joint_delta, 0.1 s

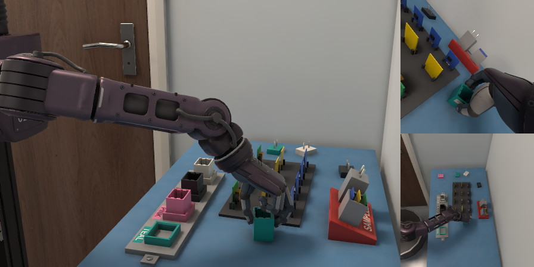R joints 97 29 -114 66 85 -41 32, 671 -141 33, -1 0 -100, 98 21 -1, 29, tips 12 17 104, 20 58 105, 5 58 105, -8 34 55, -18 33 50. Torso joints 499. Base. Camera 772 -839 400, -28 91 -29, 96 29 -2

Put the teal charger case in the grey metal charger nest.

R502501500502500499501484t502525493i499489497m499489496r500500498l501500498 B500500500
